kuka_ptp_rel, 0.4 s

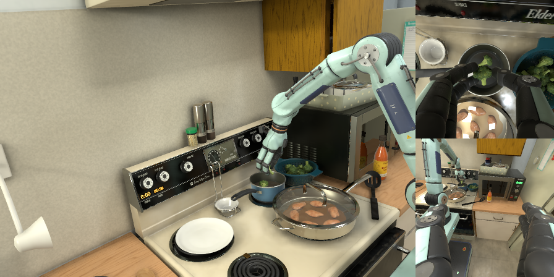R joints 2 4 1 99 17 104 -44, 459 -92 459, -7 94 -35, 100 7 -1, 152, tips 0 -92 177, 15 90 178, -15 90 178. L joints 85 1 -6 106 -14 40 89, 46 799 137, -4 31 -95, 99 13 0, 25, tips 0 24 176, 15 -23 178, -15 -23 178. Torso joints 531. Camera -840 7 688, 57 76 -33, 77 -62 -10

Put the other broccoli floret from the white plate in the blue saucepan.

R: PTP_REL {A1 -0.07, A2 0.01, A3 0.05, A4 -0.02, A5 0.04, A6 -0.13, A7 0.15}
L: PTP_REL {A1 -0.14, A2 1.02, A3 -0.13, A4 0.65, A5 0.54, A6 -1.90, A7 0.63}
L: GRIP(10.3)
